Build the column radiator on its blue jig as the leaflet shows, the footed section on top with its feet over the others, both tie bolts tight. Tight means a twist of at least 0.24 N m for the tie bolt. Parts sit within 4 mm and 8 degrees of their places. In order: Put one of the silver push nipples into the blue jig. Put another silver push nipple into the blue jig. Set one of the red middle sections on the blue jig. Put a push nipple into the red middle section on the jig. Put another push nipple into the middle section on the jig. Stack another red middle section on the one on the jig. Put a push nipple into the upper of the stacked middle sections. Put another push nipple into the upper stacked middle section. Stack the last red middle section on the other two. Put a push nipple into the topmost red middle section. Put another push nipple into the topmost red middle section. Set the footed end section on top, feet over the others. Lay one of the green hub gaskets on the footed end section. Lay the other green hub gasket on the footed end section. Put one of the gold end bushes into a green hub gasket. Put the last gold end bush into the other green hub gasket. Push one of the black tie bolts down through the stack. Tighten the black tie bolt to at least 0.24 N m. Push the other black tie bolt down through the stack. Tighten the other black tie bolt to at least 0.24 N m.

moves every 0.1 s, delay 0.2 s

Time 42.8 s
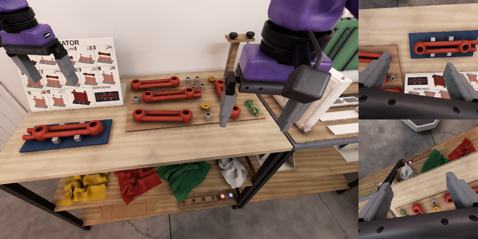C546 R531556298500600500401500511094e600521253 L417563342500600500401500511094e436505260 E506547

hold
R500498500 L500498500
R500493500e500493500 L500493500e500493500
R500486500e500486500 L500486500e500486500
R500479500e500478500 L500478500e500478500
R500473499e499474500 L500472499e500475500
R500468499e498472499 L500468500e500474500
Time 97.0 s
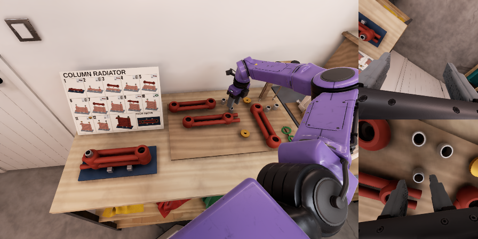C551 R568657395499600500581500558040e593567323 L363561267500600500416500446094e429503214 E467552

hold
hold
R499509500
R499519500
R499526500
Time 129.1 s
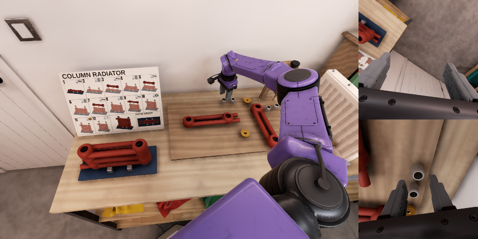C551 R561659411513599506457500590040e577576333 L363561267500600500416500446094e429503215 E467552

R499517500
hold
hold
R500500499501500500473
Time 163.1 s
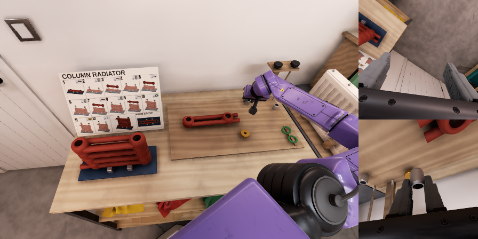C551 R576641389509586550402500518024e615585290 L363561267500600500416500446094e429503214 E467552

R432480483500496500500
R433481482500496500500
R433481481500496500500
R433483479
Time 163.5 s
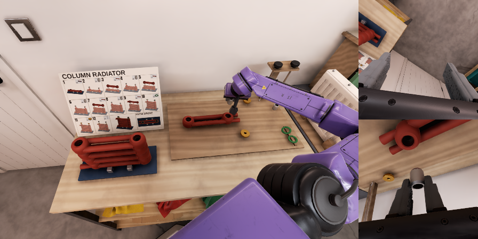C551 R553633383507586550401500514024e611580300 L363561267500600500416500446094e429503214 E467552

R433483478499497500500
R434485477499496500500
R434485477
R434486476500496501500
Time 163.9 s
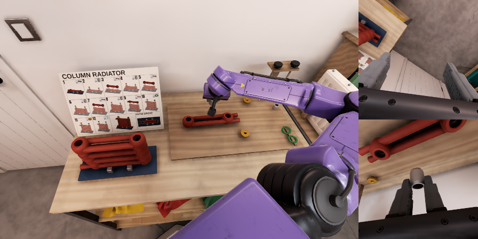C551 R529628376506587550401501510024e602572314 L363561267500600500416500446094e429503214 E467552

R434486475500496501500
R434487474500496501500
R434487473500497500500
R434488472500497500500
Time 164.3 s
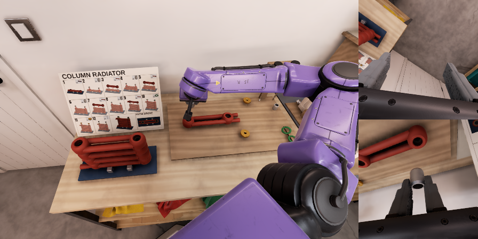C551 R507623368503586550400500506024e587562326 L363561267500600500416500446094e429503214 E467552

R434489471500496500500
R435490471
R435490471500496501500
R436490470
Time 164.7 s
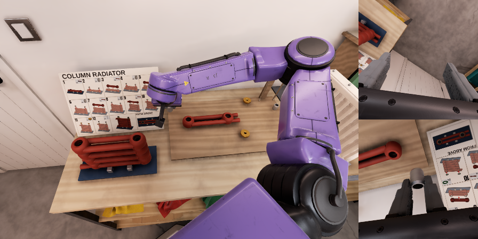C551 R484619358502586550400501502024e565553334 L364561267500600500416500446094e429503214 E467552

R436490469500497501500e437493501
R436491469500497501500e437496497
R435492469500496501500e437498492
R435492469500496501500e438499487
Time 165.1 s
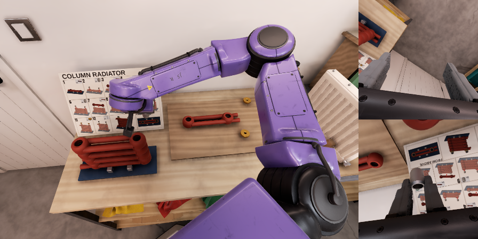C551 R462616348500586550400501500024e542550335 L363561267500600500416500446094e429503214 E467552

R436492468500496501500
R436492468500496501500
R436492468
R436492469500496500500
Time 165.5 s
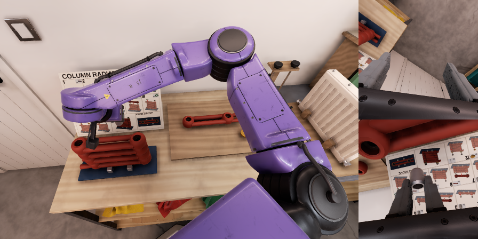C551 R440613337498586550400501495024e520549329 L364561267500600500416500446094e429503214 E467552

R438492470
R446493474500496501500
R458494480
R475496489
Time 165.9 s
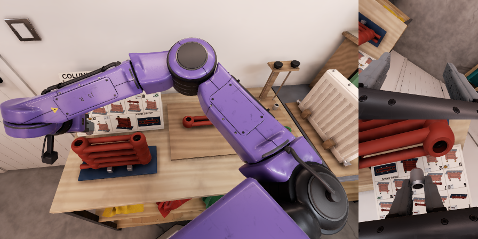C551 R418611326497587550400501492024e501551317 L364561267500600500416500446094e429503215 E467552

R489498496
hold
hold
hold
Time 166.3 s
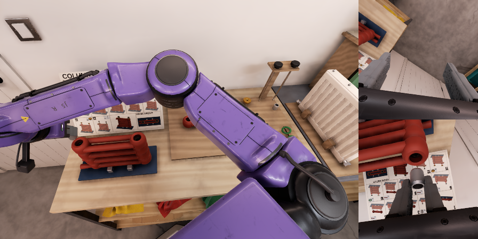C551 R412610323495587550400500491024e496552313 L364561267500600500416500446094e429503215 E467552

hold
hold
R500510501
R500520501
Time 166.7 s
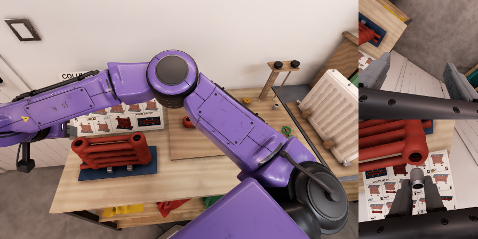C551 R412610323495587550400500490024e496552313 L364561267500600500416500446094e429503215 E467552

R500527501
R499526500
R500523500
R500520499e498514503
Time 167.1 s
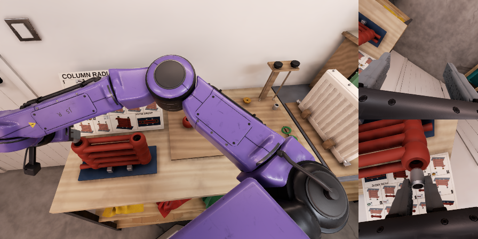C551 R412618323495586550400500491024e495556313 L363561267500600500416500446094e429503214 E467552

R501512500
R501506500500500500516
hold
hold
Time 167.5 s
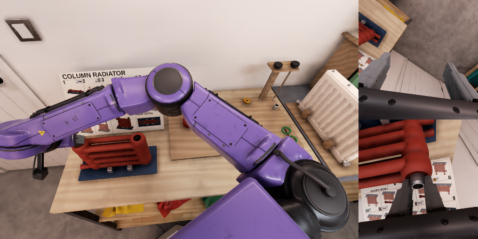C551 R412624323495586550400500491031e495560314 L363561267500600500416500446094e429503214 E467552

hold
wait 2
R501488500500503500500
R502476500500508500500
R507469502500517500500
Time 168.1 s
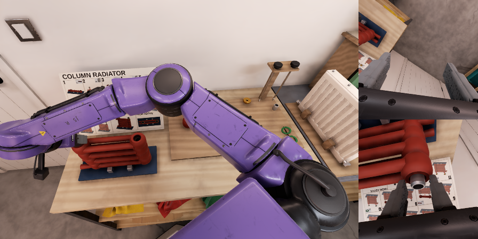C551 R412623323496586550400500491040e494559314 L363561267500600500416500446094e429503214 E467552

R514471505500525500500
R526479510500533500500
R537485515500538500500
R550495521500542500500
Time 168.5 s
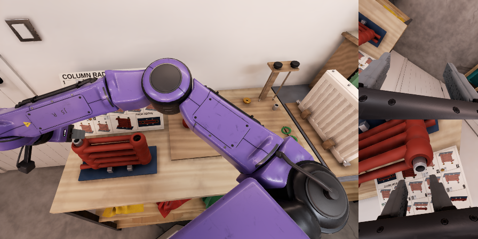C551 R416613325508586550401500517040e493554311 L363561267500600500416500446094e429503215 E467552

R560502525500544500500
R565508528500545499500
R566510527499546499500
R565511526499546499500
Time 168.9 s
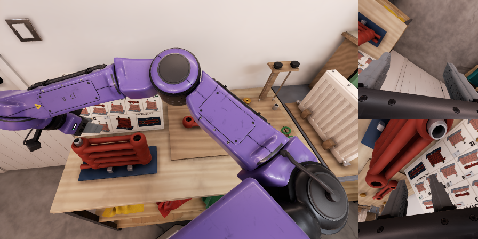C551 R434613332531587539422499563040e500551317 L363561267500600500416500446094e429503215 E467552

R564512524500547500500e539510531
R564512524500547499500e542512530
R563512524500547499500e547515529
R562511524499546499500
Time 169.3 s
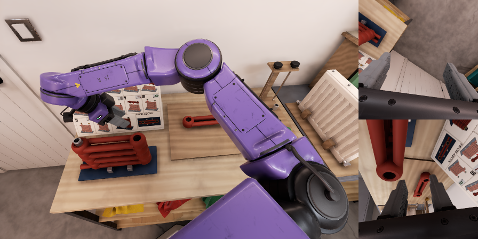C551 R456616341547587517467500594040e513554327 L364561267500600500416500446094e429503215 E467552

R561512523500546500500
R560512522500546500500
R559512521500547499500
R558511521499547499500
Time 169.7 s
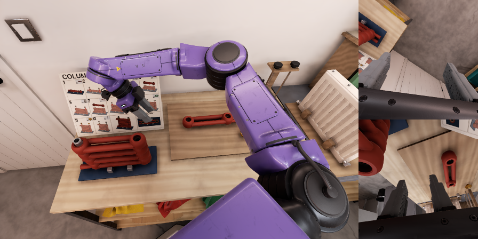C551 R477621348548587490521500598040e531559336 L363561267500600500416500446094e429503214 E467552

R558511521499546500500
R558511520500546500500
R558511520500546500500
R557511519500546499500
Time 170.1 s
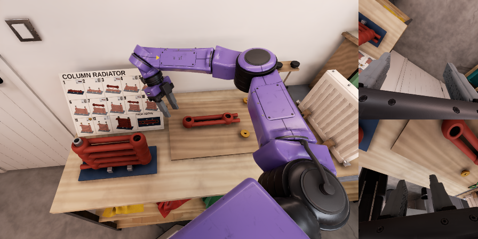C551 R497624356535587465570501572040e553566338 L363561267500600500416500446094e429503214 E467552

R557511519500546500500
R557511519500545500500
R557511519500545500500
R557511519500545500500
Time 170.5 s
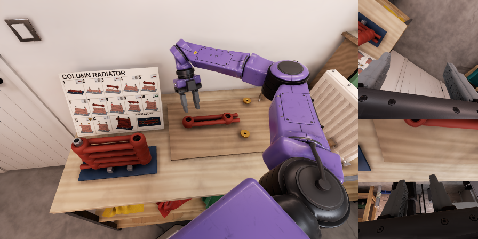C551 R517628362511587452597501524040e574573334 L363561267500600500416500446094e429503214 E467552

R558511520500546500500
R559511520500546500500
R559511520499546500500
R560511519500546500500
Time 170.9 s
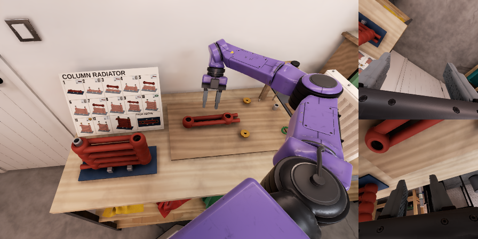C551 R537632369484587453595501469040e590576325 L363561267500600500416500446094e429503214 E467552

R561512519500546500500
R562511519500546499500
R563511519500546500500
R563511519500546500500
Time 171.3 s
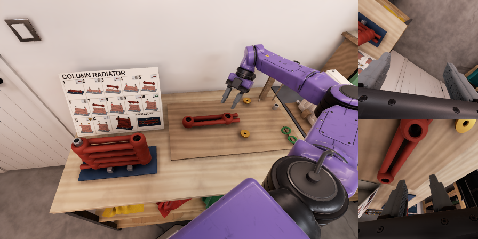C551 R558636376462586468565500424040e602575314 L363561267500600500416500446094e429503214 E467552

R564512518500546500500
R565511518500546500500
R566511518500546499500e514494478
R566511519500546499500e510495481
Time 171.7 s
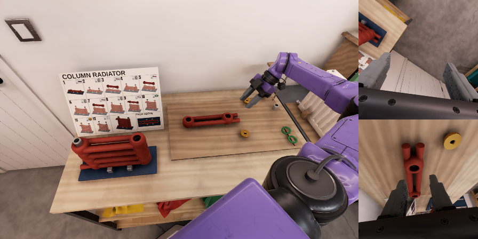C551 R580640382450586492515500401040e609574305 L363561267500600500416500446094e429503214 E467552

R566511518500546499500e507496485
R567511518501545500500e506499488
R568511518501545500500e505500491
R566513520501545499500e501502498
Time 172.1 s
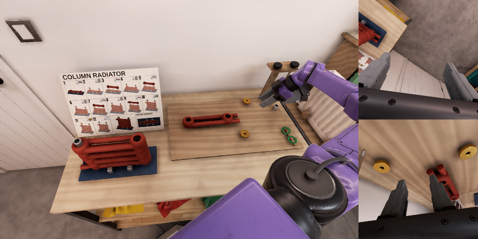C551 R603644388454587519461499408040e612572299 L363562267500600500416500446094e429503215 E467552

R562516521500544499500
R549519522500542499500
R535520523500539499500
R518520522501533499500
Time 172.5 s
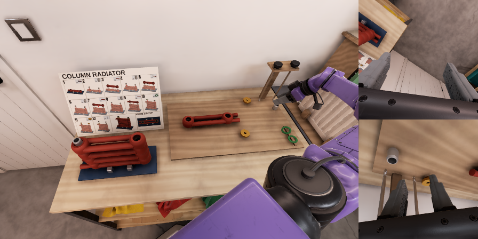C551 R625649395470587540420499440040e612573300 L363561267500600500416500446094e429503215 E467552

R507518518501527499500
R500512512501517500500
R498506506500508500500
hold
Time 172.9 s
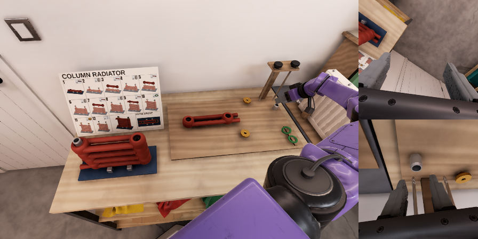C551 R630655401486586548404500472040e610574303 L363561267500600500416500446094e429503214 E467552

hold
hold
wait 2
R498500500
hold
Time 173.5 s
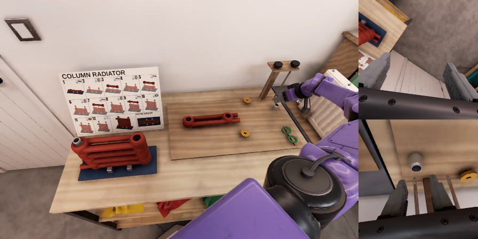C551 R630655402487587548404500473040e610575303 L363561267500600500416500446094e429503214 E467552

hold
hold
R501509500
R501519499
R501526499
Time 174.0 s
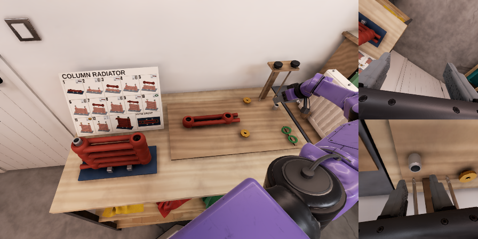C551 R629655402487587548404500473040e610575303 L363561267500600500416500446094e429503214 E467552

R501525500
R500516500
hold
hold
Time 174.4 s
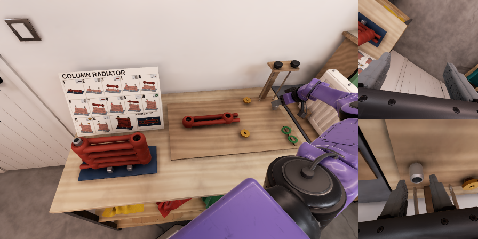C551 R630663402486587548404500473040e607577307 L363561267500600500416500446094e429503214 E467552

R500500499500500499473
hold
hold
hold
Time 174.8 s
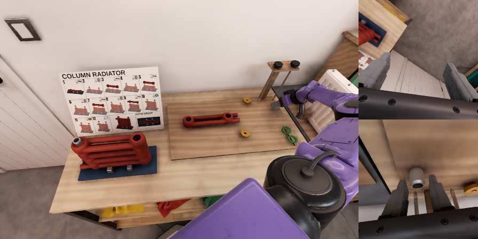C551 R630664402487587548404500473024e607577308 L363561267500600500416500446094e429503215 E467552

hold
hold
R500490500
R499480499
R498475496500497500500
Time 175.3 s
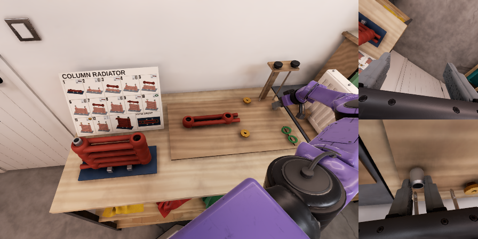C551 R630664402487587548404501473024e607577307 L363561267500600500416500446094e429503214 E467552

R494478490500492500500
R480479482500487500500
R465478476500484500500e516483469 Le500499500
R450476473500482500500
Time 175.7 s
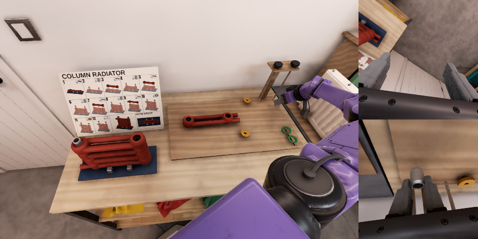C551 R627656399484587547406501466024e611574301 L363561267500600500416500446094e429503214 E467552

R441477472500482501500
R435478473500481501500
R434479473500480501500
R434479474500479501500e504487483
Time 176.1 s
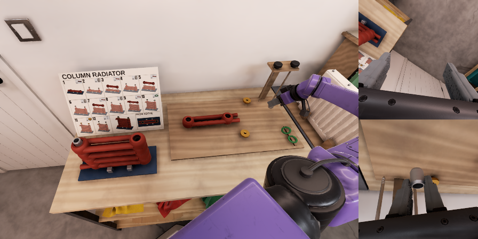C551 R609649390475587543415501448024e616568289 L363561267500600500416500446094e429503215 E467552

R434480473499479501500
R434480473499479501500
R434480473499480500500
R434479473500480500500
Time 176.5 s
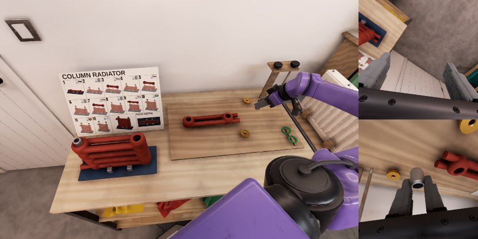C551 R587642381465587536430501429024e617564284 L363561267500600500416500446094e429503214 E467552

R435480472500480501500e499495500
R435480472499480501500e499497503
R435481472499480501500e498497507
R434481473499481501500e497500512
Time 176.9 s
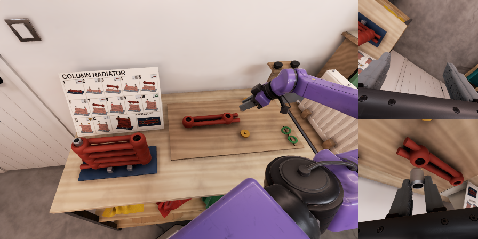C551 R565635372458587527449501414024e617563283 L363561267500600500416500446094e429503215 E467552

R435481472500481501500
R435482472499481501500
R436482472500480500500
R436483472500480500500
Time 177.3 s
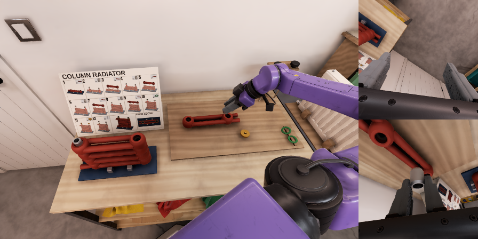C551 R542628363453587516469501405024e616563287 L363561267500600500416500446094e429503214 E467552

R436482472500480500500
R436483472500480501500
R436484471499480501500
R436485471500480501500
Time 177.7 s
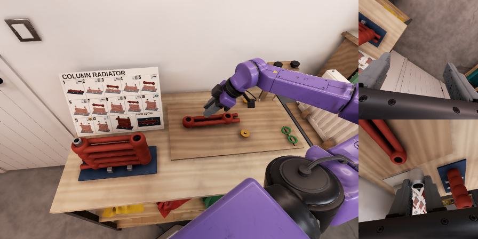C551 R520622353451587504493501400024e612568298 L363561267500600500416500446094e429503214 E467552

R437485471500480500500
R437485471500480500500e460519547
R437486471500479500500e454520547
R437488471500479500500e448520545
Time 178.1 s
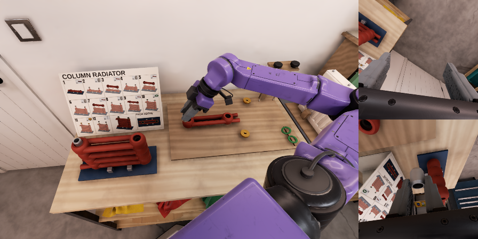C551 R498617343451587492517501401024e602574314 L363561267500600500416500446094e429503214 E467552

R437488471500479501500e442518541
R437489471500479501500
R439489471500479501500
R447491475500482500500
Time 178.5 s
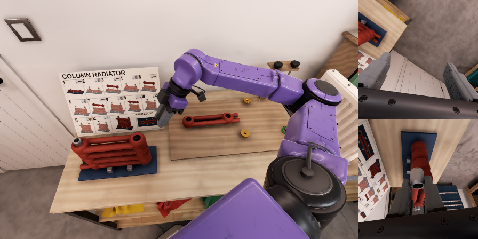C551 R476613333455587480541500409024e582580329 L363561267500600500416500446094e429503214 E467552

R459493481500486500500
R476496489500492500500
R490498495
hold
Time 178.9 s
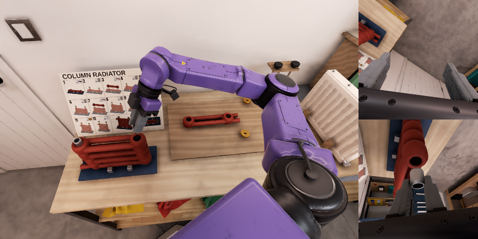C551 R461611326460587471558500418024e565581336 L364561267500600500416500446094e430503214 E467552

R501499500500500501500
hold
R500501500
R501510499
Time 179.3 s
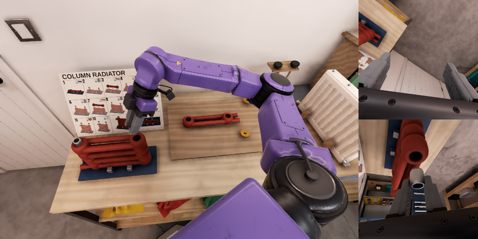C551 R460610326459587471558500419024e564581337 L363561267500600500416500446094e429503214 E467552

R502520499
R502527499
R502527500
R501523500
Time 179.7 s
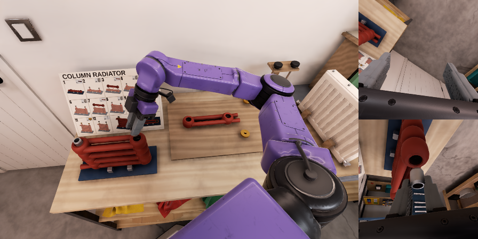C551 R460616326459587471558500419024e565583336 L363561267500600500416500446094e429503215 E467552

R500519500
R500513500
R500507500500500500516
hold
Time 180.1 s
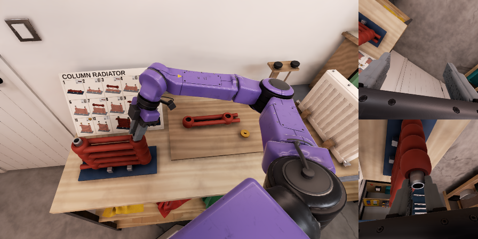C551 R460623326459587471558500419024e566585335 L363561267500600500416500446094e429503214 E467552

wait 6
R501499499
hold
hold
hold
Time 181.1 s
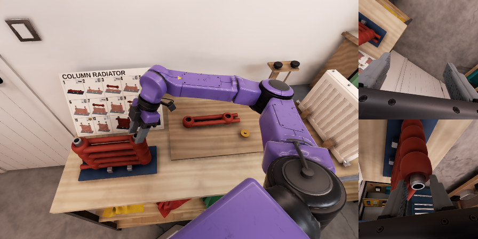C551 R460623326459587471558500419040e566585335 L363561267500600500416500446094e429503214 E467552

R500490501
R501481503501501499500
R505478507502503497500
R511486511503506495500
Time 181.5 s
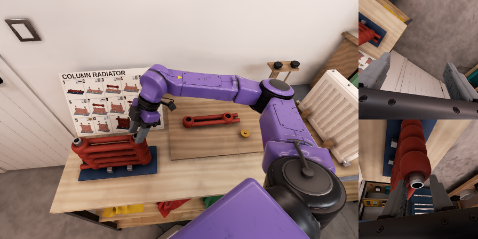C551 R461621326459587471558500419040e566584335 L363561267500600500416500446094e429503214 E467552

R523499519504508493500e514494497
R535511527505510492527e524496493
R542520532506512490500e527497491
R544524534506514488500e525496491
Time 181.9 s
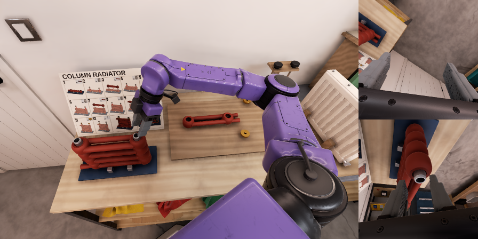C551 R467618332463591478551500414060e570581335 L364561267500600500416500446094e429503215 E467552

R546527535506514486500
R548529537506514486500
R550530538505512487500
R551530538504511489500
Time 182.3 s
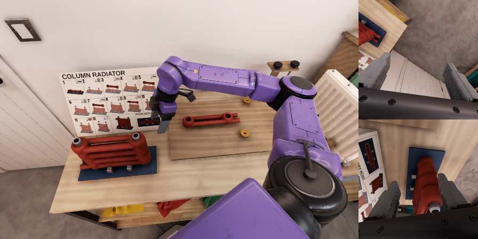C551 R483627344475596490536500407067e579580331 L363561267500600500416500446094e429503214 E467552

R551529538503510490500
R551529538503509490500
R551529538502509491500
R550530537502508491500
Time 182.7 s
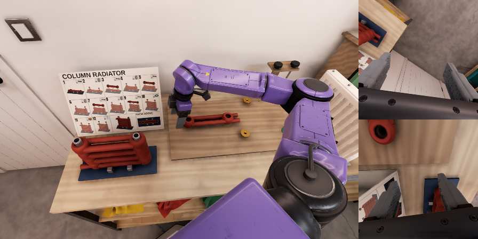C551 R500638357486599496524500403067e586579327 L363561267500600500416500446094e429503214 E467552

R550529537502508492500
R548529535502507492500
R543524531501506494500
R533519524501505495500
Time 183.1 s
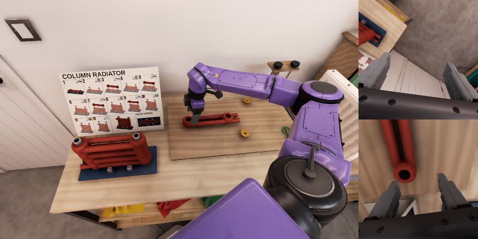C551 R518648370495600499515500401067e590579325 L363561267500600500416500446094e429503214 E467552

R519511514
R508505506
hold
hold
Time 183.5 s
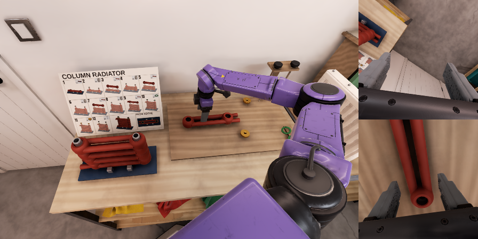C551 R527653376500600500511500401067e590580324 L363561267500600500416500446094e429503214 E467552

hold
R512506501
R523513503500501500500
R530523503
